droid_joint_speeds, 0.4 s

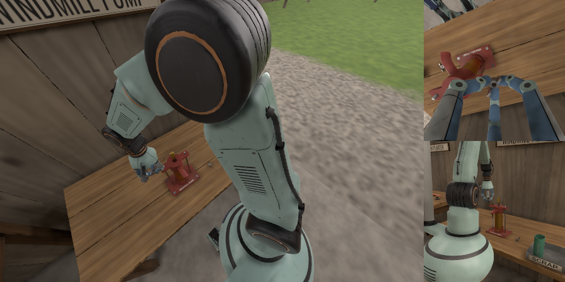R joints -25 16 114 -4 43 -13, 386 184 255, 1 0 -100, 75 66 1, 13, tips 0 -15 146, 12 7 145, -12 7 145. Torso joints 292. Base. Camera 29 162 796, 47 -39 -79, -64 -77 0

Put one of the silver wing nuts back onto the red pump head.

[0.20, -0.08, 0.06, 0.04, 0.01, -0.39, 1.00, 0.000, 0.000, 0.000, 0.000, 0.000, 0.000, -0.003, -0.003, -0.002, 0.000, 0.000, 0.000, 0.000]
